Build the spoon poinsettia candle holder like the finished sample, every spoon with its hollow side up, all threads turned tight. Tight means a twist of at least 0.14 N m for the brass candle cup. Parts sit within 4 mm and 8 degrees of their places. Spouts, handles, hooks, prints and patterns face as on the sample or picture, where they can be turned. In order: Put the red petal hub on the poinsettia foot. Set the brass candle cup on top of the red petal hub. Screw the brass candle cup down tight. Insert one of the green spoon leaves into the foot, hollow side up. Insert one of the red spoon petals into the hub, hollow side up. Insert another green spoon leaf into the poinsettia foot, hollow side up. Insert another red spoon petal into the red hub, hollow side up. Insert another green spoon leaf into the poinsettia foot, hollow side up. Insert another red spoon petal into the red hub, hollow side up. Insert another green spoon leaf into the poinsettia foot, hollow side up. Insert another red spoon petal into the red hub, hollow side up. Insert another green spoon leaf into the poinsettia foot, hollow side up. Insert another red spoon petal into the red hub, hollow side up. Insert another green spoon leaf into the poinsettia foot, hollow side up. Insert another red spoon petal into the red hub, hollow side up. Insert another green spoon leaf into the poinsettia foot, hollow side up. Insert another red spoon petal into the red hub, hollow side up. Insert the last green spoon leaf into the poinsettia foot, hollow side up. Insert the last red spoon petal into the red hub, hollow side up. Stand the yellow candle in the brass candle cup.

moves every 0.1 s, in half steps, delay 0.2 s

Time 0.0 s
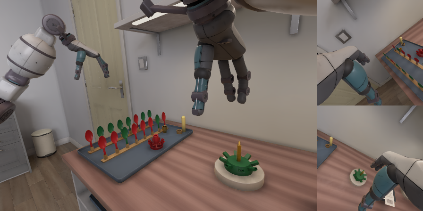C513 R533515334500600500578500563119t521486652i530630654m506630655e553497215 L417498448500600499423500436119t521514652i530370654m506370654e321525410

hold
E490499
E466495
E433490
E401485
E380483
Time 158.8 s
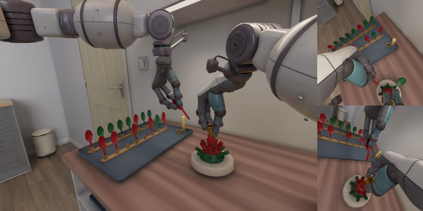C513 R540543366500600500469501595017t521540653i534578654m508577654e570522237 L514526387543586472562449440000t522450653i535439654m509435654e395454381

R497490499500496500500t502518494i498490497m500491496e501496502
R497498499e499502498
R499506498t501517495i498491497e499506496
R499512498t501516495m500492496e499508496
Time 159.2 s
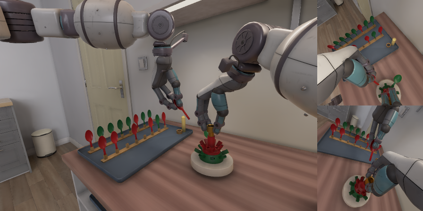C513 R540543366500600500457500590017t521540653i534578655m509578654e570522238 L514526387543586472562449440000t522450653i535439654m509435654e395454381

R500510500t501515495e499506496
Rm500493497e499502498
R497502499
Rt502519494i498490497m499491497
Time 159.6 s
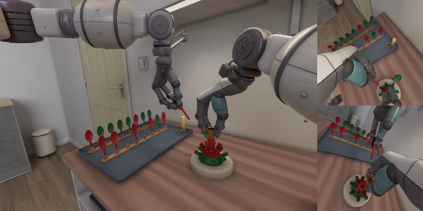C513 R540546366500600500457500590017t521540653i534577654m509577654e570523237 L514526387543586472562449440000t522450653i535439654m509435654e395454381

R499502498t502521493m499490496
R499510498t501516495i499492497m500493497
Rt501505499i500497499m500498499
Rt500499500i500501500m500501500
Rm500501500
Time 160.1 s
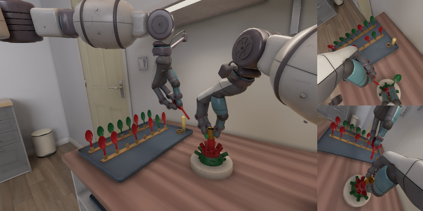C513 R540546366500600500457500590017t521540653i534577654m509577654e570523237 L514526387543586472562449440000t522450653i535439654m509435654e395454381

Rt500499500i500501500
Rt500499500i500501500m501501500
Rt500497500i500503500m500503500
Rt501492500i500507500m500508500
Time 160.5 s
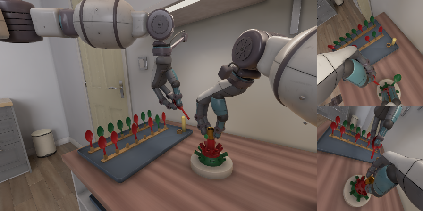C513 R540547366500600500457500590021t520537653i534579654m509579654e570524237 L514526387543586472562449440000t522450653i535439654m509435654e395454381

Rt501492500i500508500m500510500
Ri500505500m500506500
Rm500501500
hold
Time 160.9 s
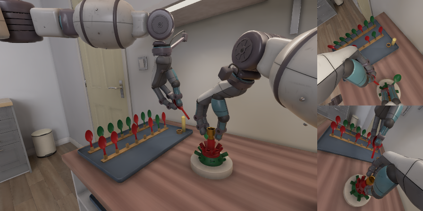C513 R540547366500600500457500590034t521531653i534585654m509586654e570524237 L514526387543586472562449440000t522450653i535439654m509435654e395454381

Rm500499500
Rm500500501
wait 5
R500500500500506500500
R500498500500516500500
R500498500500526500500 Lt506482494i495511495m499508496
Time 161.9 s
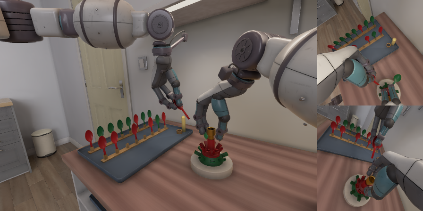C513 R540547366500600500457500591038t521529653i534587654m509588655e570524237 L514526387543586472562449440000t522450653i535439654m509435654e395454381

R502498499500534500500
R500498500500542500500e505500488
R500498500500548500500
R500496500502550499500
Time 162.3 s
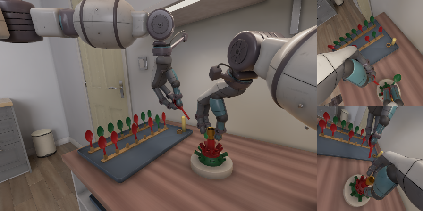C513 R540547366500600500474500596038t521529653i534587654m509588655e570524235 L514526387543586472562449440000t522450653i534439654m510436654e395454381

R500498500502548499500
R500498500500544500500
R500498500499536498500
R500498500499526498500
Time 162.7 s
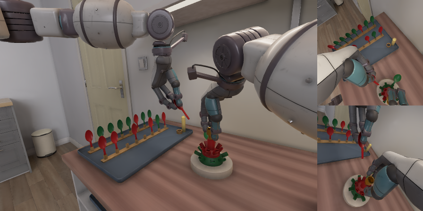C513 R540546366500600501510500600038t521529653i534587654m509588655e570525235 L514526387543586472562449440000t522450653i534439654m510436654e395454381

R500500500500518500500
hold
hold
R500500500499500498500
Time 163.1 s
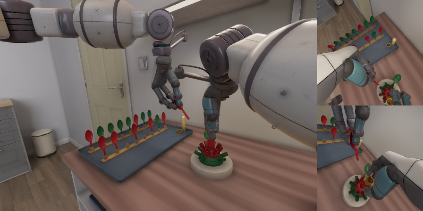C513 R540546366499600501532500595038t521529653i534587654m509588655e568527237 L514526387543586472562449440000t522450653i534439654m510436654e395454381

hold
hold
R496500501t500501500i500499500m500498500
R494500502t500504500i500496500m500494500
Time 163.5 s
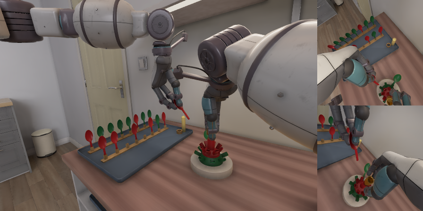C513 R540546366500600500532500595038t521529653i534587654m509588655e568526237 L514526387543586472562449440000t522450653i534439654m510436654e395454381

Rt500508500i500492500m500491500
Rt500510500i500490500m500495500
Rt500508500i500496500m500494499
Rt500499500i500496500m500496500
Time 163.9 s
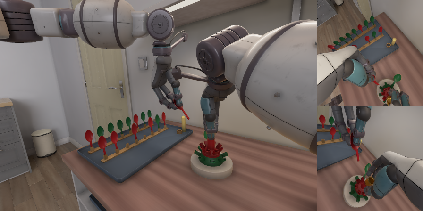C513 R539546366500600500532500595026t521534653i534581654m509581655e568527238 L514526387543586472562449440000t522450653i534439654m510436654e395454381

Rt501506498i499497499m500495498
Rt502519494i498490497m499491496
Rt502523492i498490496m499490495
Rt502524493i498489497m499489496
Rt503523493
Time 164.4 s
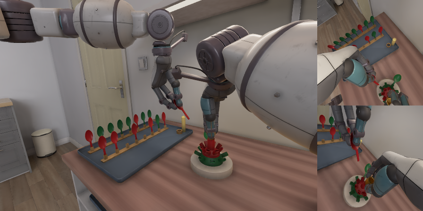C513 R539546366500600500532500595017t521539652i534576654m508577654e568527238 L514526387543586472562449440000t522450653i534439654m510436654e395454381

Rt503524492i498488496m500489496
Rt503523492
Rt502521493i498489496m500490496
R500498500t502520494i499490497
R500488500m500491496e505486503
R500478500500498500500
R500476500500488500500
R500478500500476500500t502521493m499490495
